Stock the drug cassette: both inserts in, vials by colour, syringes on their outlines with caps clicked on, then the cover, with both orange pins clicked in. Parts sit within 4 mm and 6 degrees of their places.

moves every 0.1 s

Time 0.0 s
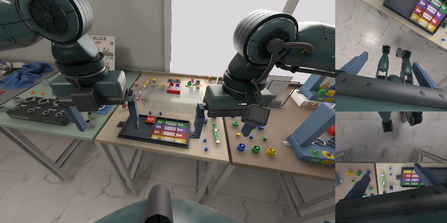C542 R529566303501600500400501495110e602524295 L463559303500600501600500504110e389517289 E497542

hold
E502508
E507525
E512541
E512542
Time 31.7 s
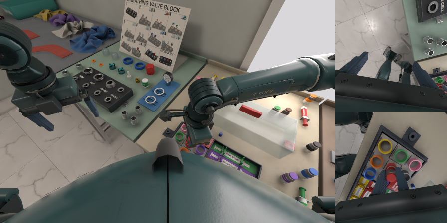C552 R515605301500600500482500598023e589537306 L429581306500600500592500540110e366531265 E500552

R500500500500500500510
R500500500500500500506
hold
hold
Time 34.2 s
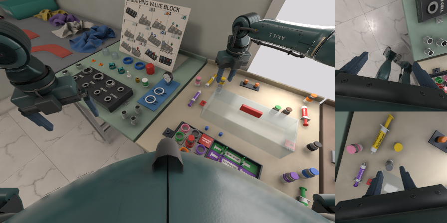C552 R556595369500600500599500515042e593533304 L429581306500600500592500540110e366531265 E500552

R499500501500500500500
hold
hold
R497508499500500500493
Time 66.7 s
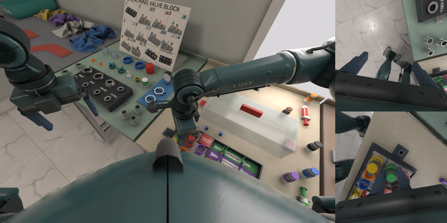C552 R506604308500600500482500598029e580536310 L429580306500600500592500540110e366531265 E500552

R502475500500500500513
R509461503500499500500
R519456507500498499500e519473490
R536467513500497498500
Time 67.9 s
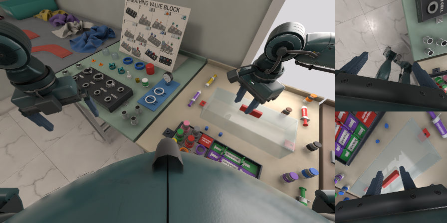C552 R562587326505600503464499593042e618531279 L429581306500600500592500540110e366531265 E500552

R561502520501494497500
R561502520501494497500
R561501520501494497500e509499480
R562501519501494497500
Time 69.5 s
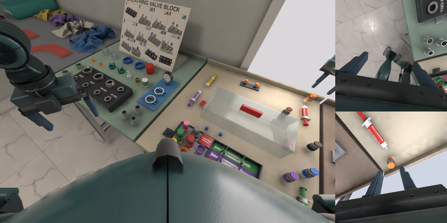C552 R651594354512599510438500579042e619535278 L429581306500600500592500540110e366531265 E500552

hold
hold
hold
hold
hold
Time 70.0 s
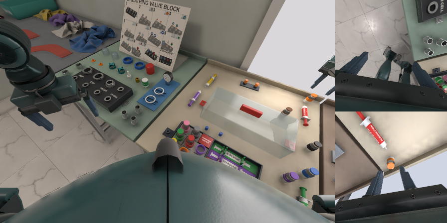C552 R651595354512599510438500579042e618535279 L429581306500600500592500540110e366531265 E500552

R499507500500500500493
R498515500
R499522500
R499523500
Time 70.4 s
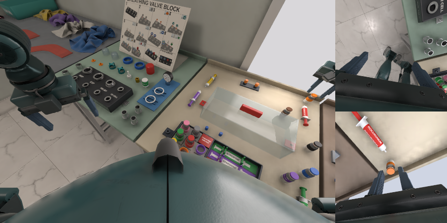C552 R651602354512599510438500579035e618537279 L429581306500600500592500540110e366531265 E500552

R500520500
R500515500
R500508499
hold
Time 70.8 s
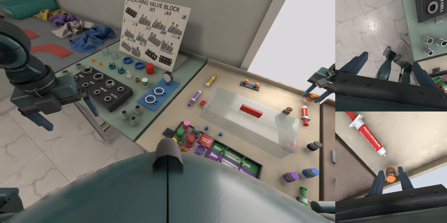C552 R651607354512599510438500579035e618540280 L429581306500600500592500540110e366531265 E500552

hold
R500500500500499500483
hold
hold
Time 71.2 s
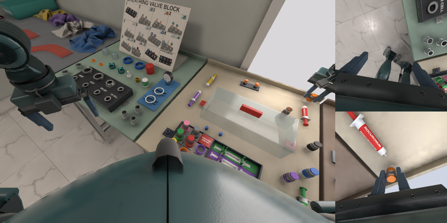C552 R651607354512599510438500578026e618540279 L429581306500600500592500540110e366531265 E500552

hold
hold
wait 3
R498489500
R494477498499499500500
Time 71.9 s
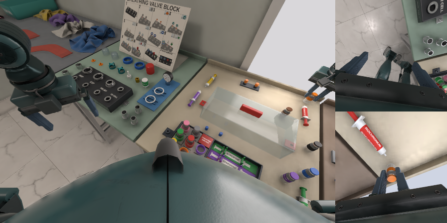C552 R650604354512599510438500578023e618539279 L429581306500600500592500540110e366531265 E500552

R478471492499495501500
R460474486499490501500
R448479482498487501500
R442483480497485502500
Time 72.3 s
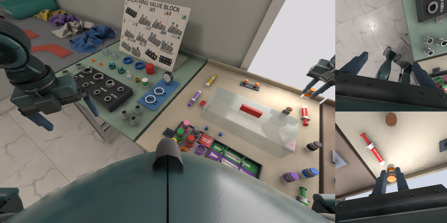C552 R633594348510599509426501568023e624535269 L429581306500600500592500540110e366531265 E500552

R439485479497484502500
R440485479497485502500
R438485478497484502500
R439486479497484502500e500493497
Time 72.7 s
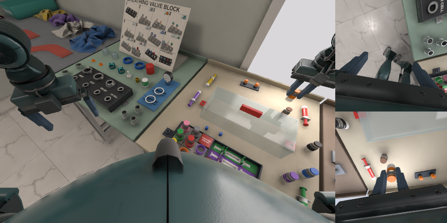C552 R611588340507599508414502551023e626534262 L429581306500600500592500540110e366531265 E500552

R439486478497485502500
R438485478497485502500
R439485478497484502500
R438485479498484502500
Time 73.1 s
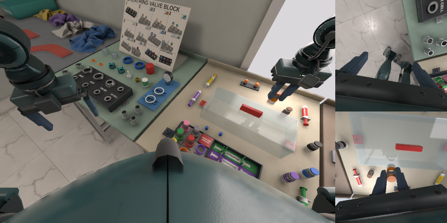C552 R583581329504600506404502528023e625531264 L429580306500600500592500540110e366531265 E500552

R439486479498485502500
R439486478497484501500e487488526
R438486478497484502500
R438488478497484502500
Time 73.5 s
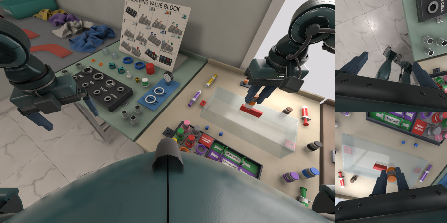C552 R558575319502600503400502505023e620527275 L429580306500600500592500540110e366531265 E500552

R439498478497484502500
R443511479497485501500
R455530483498489501500e475504531
R470545489499493501500e482513522
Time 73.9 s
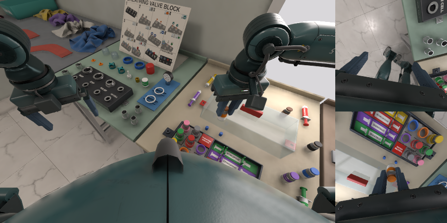C552 R537583312501600501401502487023e609525289 L430580306500600500592500540110e366531265 E500552

R485543494499496502500e490518512
R495532497e498515504
R499517499
R500506500
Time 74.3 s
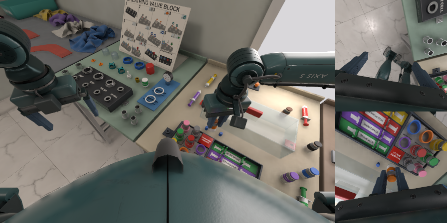C552 R534594311500600500401500484023e607531293 L429580306500600500592500540110e366531265 E500552

hold
hold
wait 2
B500500492
B500500477
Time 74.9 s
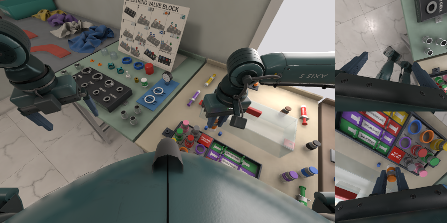C552 R534594311500600500401500485023e607531294 L429580306500600500592500540110e366531264 E500552

B500500460
B500500446
B500500436
B500500432
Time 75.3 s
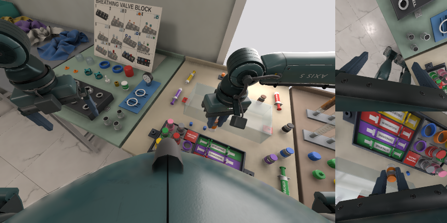C552 R534594311500600500401500485023e607531293 L429580306500600500592500540110e366531265 E500552

B500500432
B500500438
B500500449
B500500464
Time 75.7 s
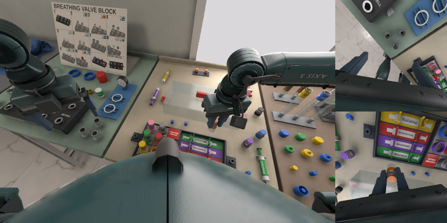C552 R534594311500600500401500485023e606531294 L429580306500600500592500540110e365531264 E500552

B500500481
R500500500500500499500
hold
hold
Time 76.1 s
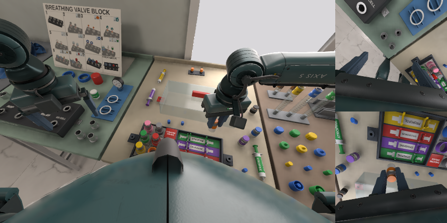C552 R534594311500600500401500485023e607531293 L429580306500600500592500540110e366531265 E500552

hold
R498500499
R489498496501498500500
R478495492502495501500
R463492487503491502500
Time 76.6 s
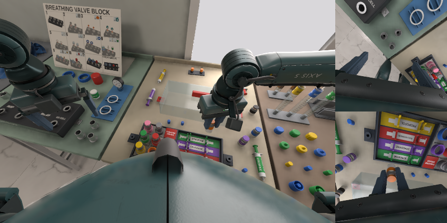C552 R530593309500600501402500481023e603531296 L429580306500600500592500540110e366531265 E500552

R451490483504489502500
R444489480505488502500
R443489479505488503500e446488527
R442488479505487503500e441487523
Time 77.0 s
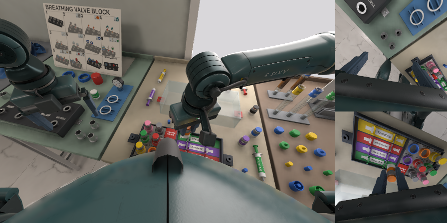C552 R511590302498600507406500467023e584528308 L429580306500600500592500540110e366531265 E500552

R444491480504488503500
R449505482504489502500
R458519485504490502500
R476525491
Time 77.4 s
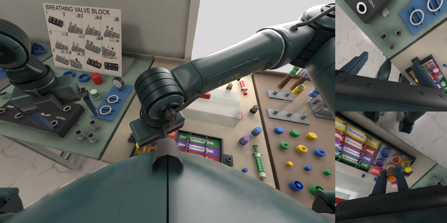C552 R487591294493599513413500450023e560527314 L429580306500600500592500540110e366531265 E500552

R491523496501498501500
R499514499
hold
hold
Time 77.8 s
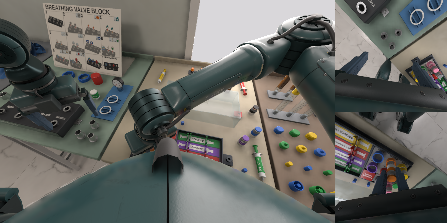C552 R484597293492599514414500449023e557531315 L429580306500600500592500540110e366531265 E500552

hold
R500501501
R500503500
R500505500
R500506500
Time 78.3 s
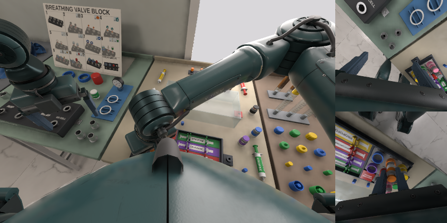C552 R484598293492599514414500449023e557532315 L429580306500600500592500540110e366531265 E500552

R500505500
R500505500
R500505500
R500505500
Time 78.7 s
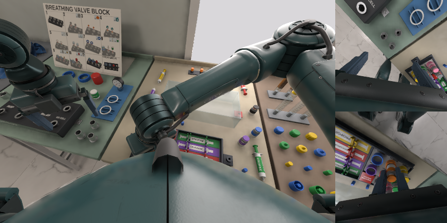C552 R484600293492599514414500449023e557533315 L429580306500600500592500540110e366531265 E500552

R500505500
R500506500
R500506500
R500505500
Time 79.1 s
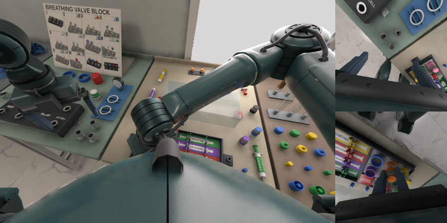C552 R484602293492599514414500449023e556534315 L429580306500600500592500540110e366531265 E500552

R500503500
hold
hold
R500501500500500500510
R500501500500500500506
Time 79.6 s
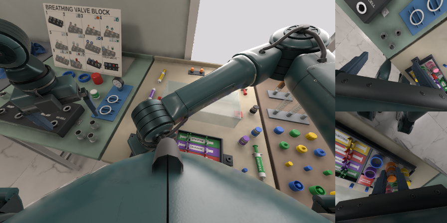C552 R484603293492599514414500449025e556535315 L429580306500600500592500540110e366531265 E500552

hold
hold
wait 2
R501487500
R504474500499502500513
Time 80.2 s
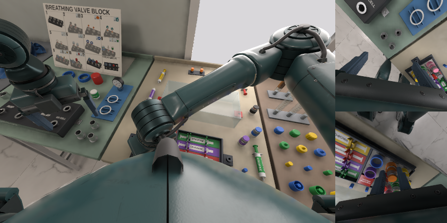C552 R484602293492599514414500449029e557534315 L429580306500600500592500540110e366531265 E500552

R515468503499513501500
R529471508498525502500
R542483514497537502500
R549497517496544502500
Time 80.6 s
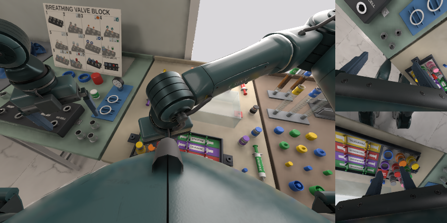C552 R495590296494599514402497479042e569528313 L429580306500600500592500540110e366531265 E500552

R553504517496547502500
R554505515496548502500e555503478
R554504512496548502500e554501473
R554503510496548502500
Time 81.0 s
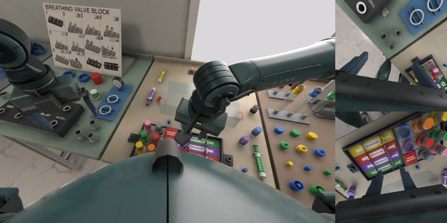C552 R518592302499599511412494547042e593530303 L429580306500600500592500540110e366531265 E500552

R554504507496547502500
R555505504497547502500
R556504501497547502500
R556503499497546502500
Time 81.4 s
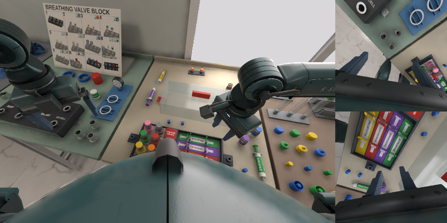C552 R541593304501600506463495593042e614533285 L429580306500600500592500540110e366531265 E500552

R552503498496544502500
R546503497497539501500
R535503498498529501500
R523502499499519500500
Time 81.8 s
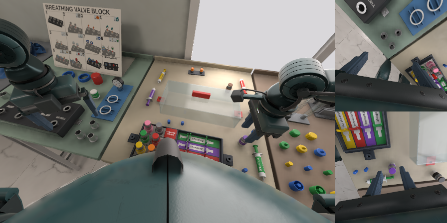C552 R558594303500600501514499599042e625535265 L429580306500600500592500540110e366531265 E500552

R511501500499510500500
hold
hold
R500500500
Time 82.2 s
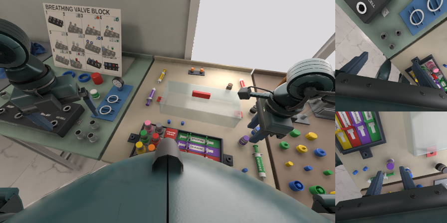C552 R563595303500600500526500596042e626535263 L429580306500600500592500540110e366531265 E500552

R500501500500500500493
R498507501e499499503
R496515501e498501507
R496521500500499500500e497503507
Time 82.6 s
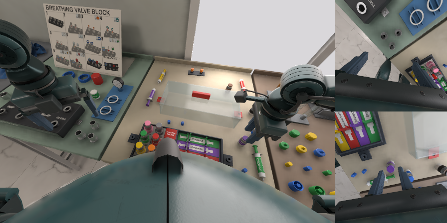C552 R562599303500600500526500596035e626535264 L429581306500600500592500540110e366531265 E500552

R498524499
R500521500
R500516500
R500509500
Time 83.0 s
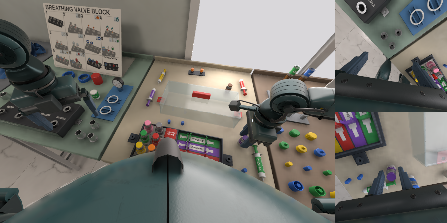C552 R561607303500600500526500597035e625538266 L429581306500600500592500540110e366531265 E500552

hold
hold
R500499500500500500483
hold
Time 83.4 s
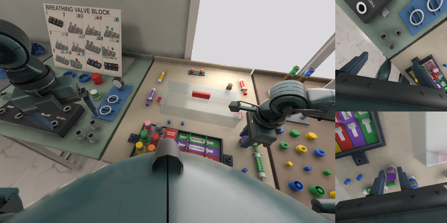C552 R561608303500600500526500597031e625538266 L429581306500600500592500540110e366531265 E500552

R500500500
hold
hold
hold
R499489500
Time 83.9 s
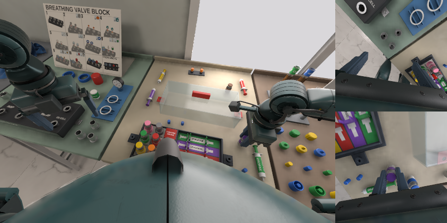C552 R561607303500600500526500597023e625538266 L429581306500600500592500540110e366531265 E500552

R495478500500499500500
R482469501500494500500
R466468500500488500500
R451480500500482500500e473489549
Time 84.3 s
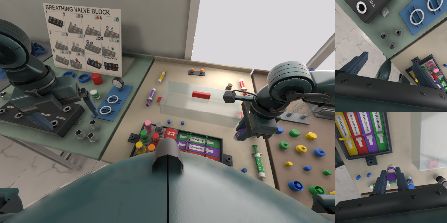C552 R552595303500600501514499599023e622535272 L429581306500600500592500540110e366531265 E500552

R442494499500479500500e462492558
R438502499500478500500
R438503498500478500500
R438503497500478501500
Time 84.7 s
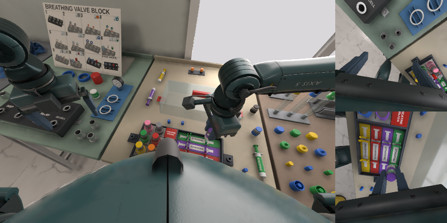C552 R526595302501600500482500598023e603532296 L429580306500600500592500540110e366531265 E500552

R439504497500478501500
R440504497500479501500e439501533
R445503497500481501500
R457502497500485501500
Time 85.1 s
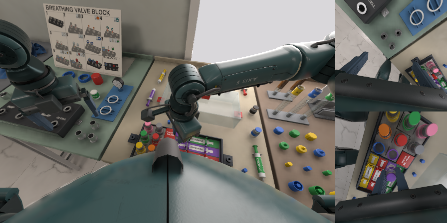C552 R502597301500600500454500589023e579534310 L429581306500600500592500540110e366531265 E500552

R471502498500489501500
R487500500
R496500500
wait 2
R500501500
